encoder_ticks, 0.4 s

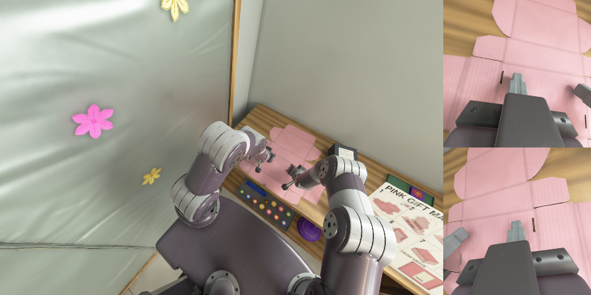R joints -19 66 25 77 -1 -30 21, 571 -6 784, 62 23 -75, 8 -97 -23, 0. L joints -4 42 78 37 0 -19 5, 570 150 787, 66 -5 -75, -2 -100 6, 0. Torso joints 762. Base. Head 39 56. Camera 0 46 1625, 43 35 -83, 63 -78 0
1827,2804,2329,2928,2032,1706,2286,0,1998,2524,2939,2474,2046,1828,2103,0,762,0,0,2048,2492,2688

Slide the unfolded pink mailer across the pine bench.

1828,2827,2326,2907,2030,1706,2287,0,1998,2559,2926,2457,2048,1825,2102,0,761,0,0,2048,2492,2688
